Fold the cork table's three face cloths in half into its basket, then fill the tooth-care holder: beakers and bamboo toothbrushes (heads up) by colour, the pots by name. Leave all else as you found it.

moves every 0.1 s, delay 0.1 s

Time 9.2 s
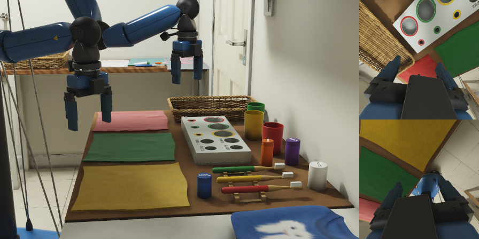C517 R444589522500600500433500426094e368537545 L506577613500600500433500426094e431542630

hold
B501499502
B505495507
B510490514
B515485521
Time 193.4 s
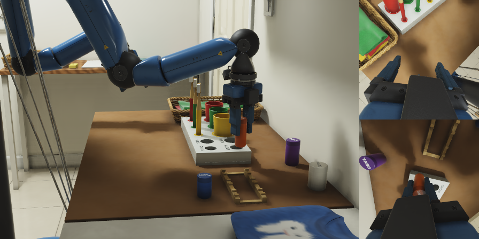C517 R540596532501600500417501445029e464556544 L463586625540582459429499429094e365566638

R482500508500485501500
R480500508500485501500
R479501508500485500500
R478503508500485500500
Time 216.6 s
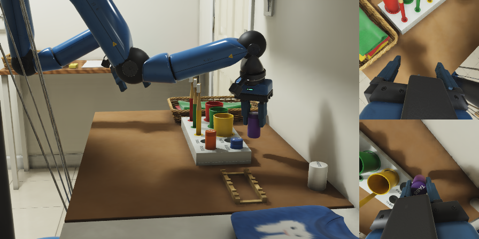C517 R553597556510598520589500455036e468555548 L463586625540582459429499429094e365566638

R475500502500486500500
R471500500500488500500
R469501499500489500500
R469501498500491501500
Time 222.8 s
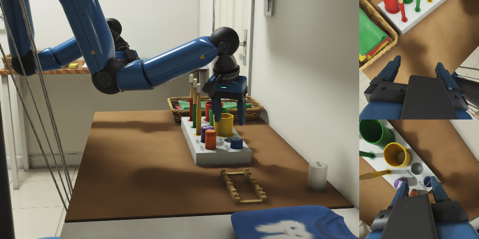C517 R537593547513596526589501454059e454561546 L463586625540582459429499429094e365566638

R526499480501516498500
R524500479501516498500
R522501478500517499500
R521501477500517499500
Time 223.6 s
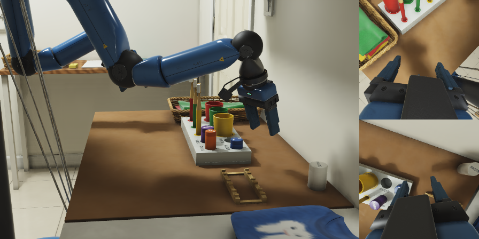C517 R558593527527595518556500417059e466555539 L463586625540582459429499429094e365566638

R519501476500517498500
R518502475500517498500
R517502476500517499500
R517501477500517499500
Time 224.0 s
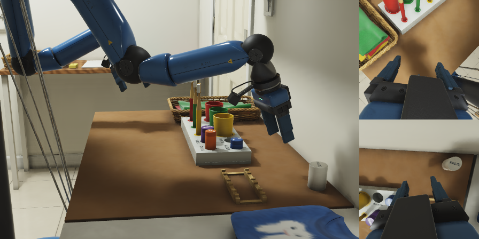C517 R566594516532594511532500405059e471552536 L463586625540582459429499429094e365566638

R517501477500517499500
R517502476501516498500
R518503475500516498500
R519503474500517499500
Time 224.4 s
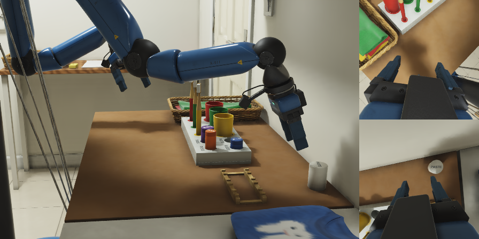C517 R573596506536593503507501400059e477547532 L463586625540582459429499429094e365566638

R518504475500517499500
R516506477499516499500
R512511483499515500500
R508515490500512499500
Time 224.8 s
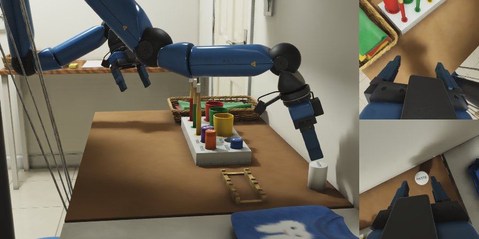C517 R581598495536593494482500402059e485540528 L463586625540582459429499429094e365566638

R504520495500506499500
R502522498499502500500
R501519500
R500512500
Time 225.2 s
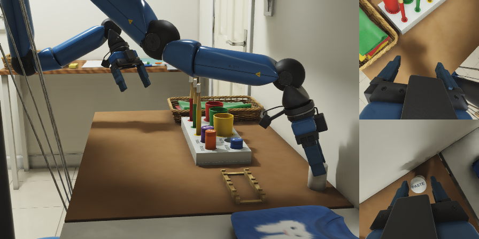C517 R583607493536593490474500404059e489535527 L463586625540582459429499429094e365566638

R499506500
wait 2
R500499500500500500460
R500500500500500500460
R500500500500500500460
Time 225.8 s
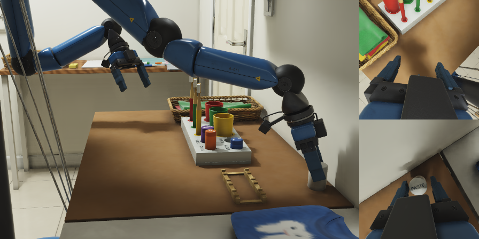C517 R583609493536593490474500404059e490534526 L463586625540582459429499429094e365566638

hold
R500499500500500500460
R500499500500500500460
hold
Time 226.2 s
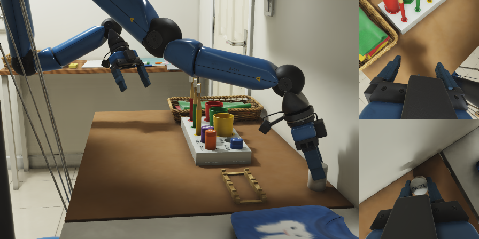C517 R583610493536593490474500404041e490533526 L463586625540582459429499429094e365566638

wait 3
R499495501500499500500
R499491501500498500500
R498486502500497500500
R497482503500495500500
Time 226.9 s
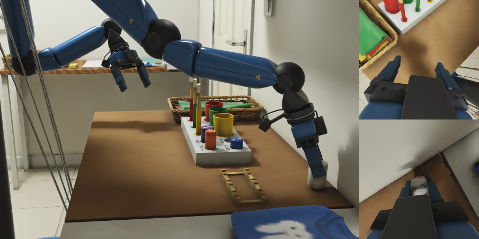C517 R583608494536593491475500403041e489535527 L463586625540582459429499429094e365566638

R496483506500490500500
R494487511500486500500
R493490515501484500500
R492493517501484500500
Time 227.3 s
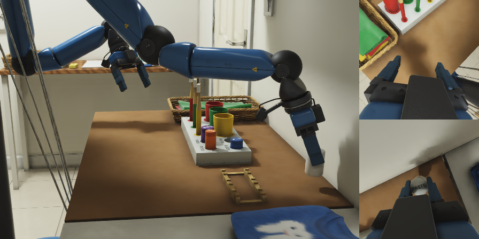C517 R581600497537593497492500400041e484540528 L463586625540582459429499429094e365566638

R491494519500484500500
R490495522500484500500
R491495524500484500500
R490496524500484500500
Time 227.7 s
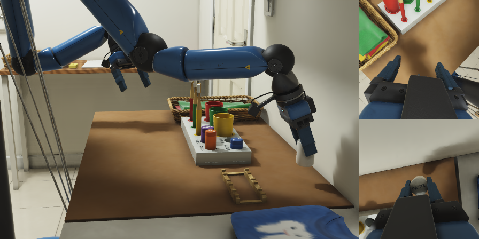C517 R577598505537593505514500401041e481544530 L463586625540582459429499429094e365566638

R490497525500484500500
R490498525500484500500
R490499524501484500500
R490498523501484500500
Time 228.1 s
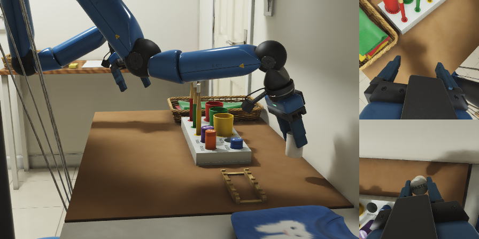C517 R572597517534593515540500409041e476548534 L463586625540582459429499429094e365566638

R491499522500484500500
R492500521500484500500
R493499521500484500500
R493499520500484500500
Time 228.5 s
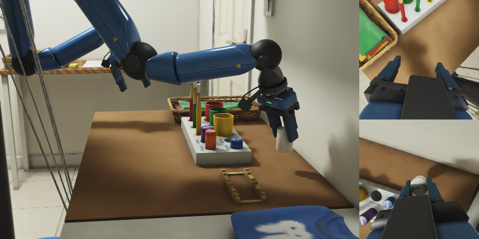C517 R569597527530593523562500421041e475549536 L463586625540582459429499429094e365566638

R493500520500483500500
R493500520500484500500
R493500519500484500500
R493500519500484500500
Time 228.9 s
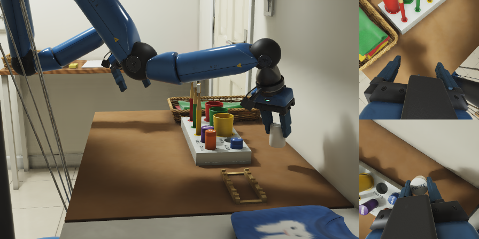C517 R566597535524593528577499437041e475550538 L463586625540582459429499429094e365566638

R493500520500484500500
R493500520500484500500
R491500519501484501500
R490499519501484500500
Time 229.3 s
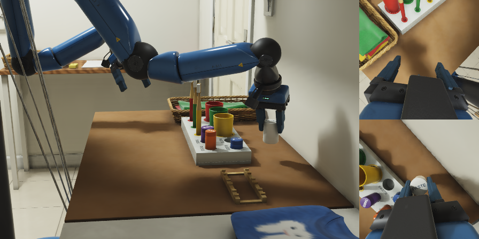C517 R563597543516593533591499458041e475550540 L463586625540582459429499429094e365566638

R488500520500484500500
R486500520500484500500
R481500517500486500500
R475500515500489500500
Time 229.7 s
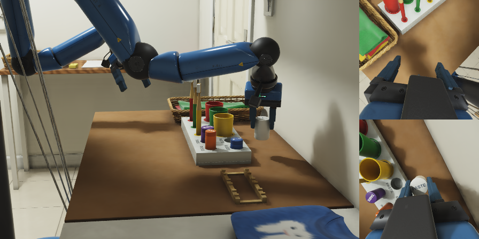C517 R558597552508593537598500481041e475550543 L463586625540582459429499429094e365566638

R471501511500490500500
R470501506500492500500
R473502502500495500500
R478502499
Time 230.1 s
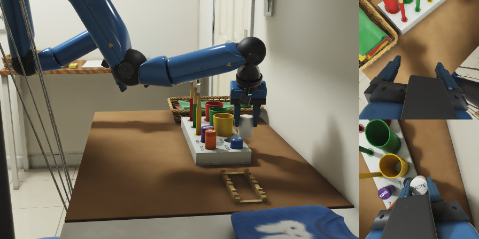C517 R546598557502593537600499496041e466556545 L463586625540582459429499429094e365566638

R485502498
R490501499
R495501500
hold
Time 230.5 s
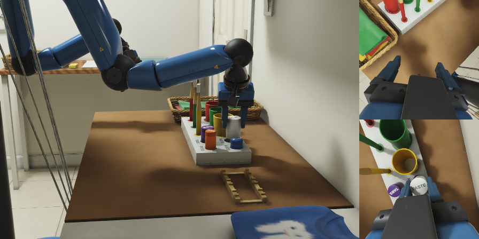C517 R538599557501593537600499498041e459559546 L463586625540582459429499429094e365566638

hold
R500499500
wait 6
R499501500
R499502500
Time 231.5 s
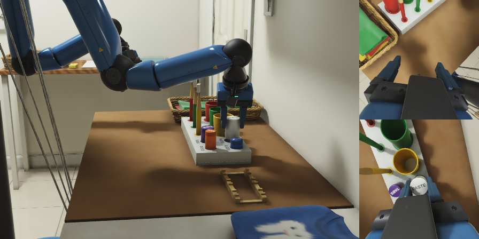C517 R538599557501593537600499498041e459559546 L463586625540582459429499429094e365566638

R499503500
R500504500
R500505500
R500505500
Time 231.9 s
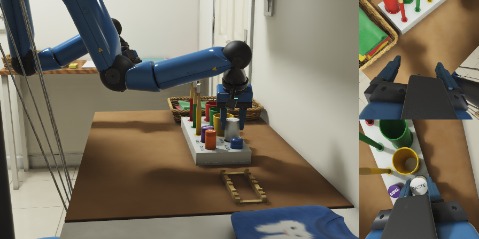C517 R538600557501593537600499498041e459559546 L463586625540582459429499429094e365566638

R499505500
R499505500
R500505500
R500504500
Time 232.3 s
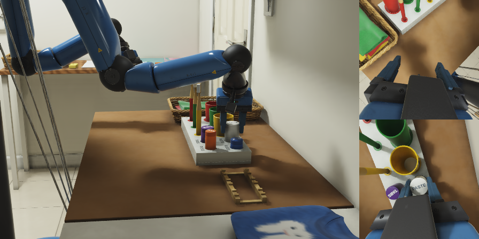C517 R538603557501593537600499498041e459559546 L463586625540582459429499429094e365566638

R500504500
R500505500
R500505500
R500505500
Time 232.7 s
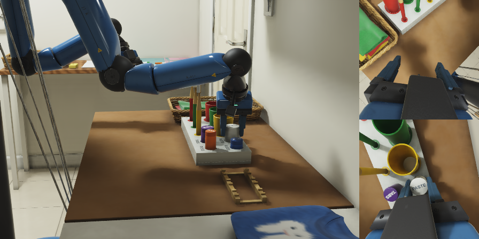C517 R538605557501593537600499498041e459559546 L463586625540582459429499429094e365566638

R500504500
R499504500
R499505500
R500505500
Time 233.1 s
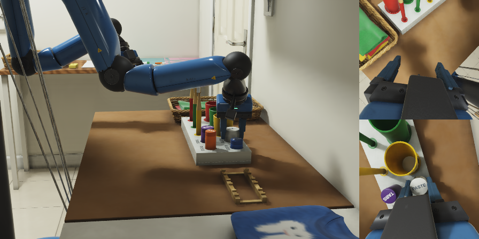C517 R538607557501593537600499498041e458559546 L463586625540582459429499429094e365566638

R500499500
hold
hold
hold
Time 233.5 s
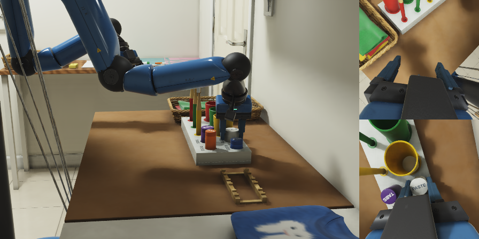C517 R538607557502593537600499498041e458559546 L463586625540582459429499429094e365566638

hold
hold
R500500500500500500514
hold
